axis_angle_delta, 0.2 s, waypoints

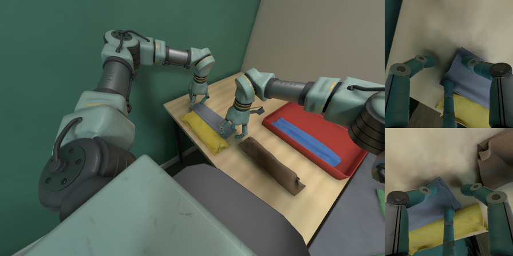R 473 143 22, 0 0 -100, -96 -29 0, 46, tips 0 -31 147, 27 15 147, -27 15 146. L 529 397 23, 4 17 -98, 73 -68 -9, 48, tips 0 32 146, 28 -16 147, -27 -16 147. Base. Camera 85 52 481, 49 41 -77, 64 -77 0

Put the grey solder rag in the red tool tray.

right position: 0.0 0.0 -0.4; gripper: 4.6; thumb: 0.0 0.0 0.0; index: 0.0 0.0 0.0; middle: 0.0 0.0 0.0
left position: 0.0 0.1 -0.4; gripper: 4.8; thumb: 0.0 0.0 0.0; index: 0.0 0.0 0.0; middle: -0.1 0.0 0.0
base: 0.0 0.0 0.0
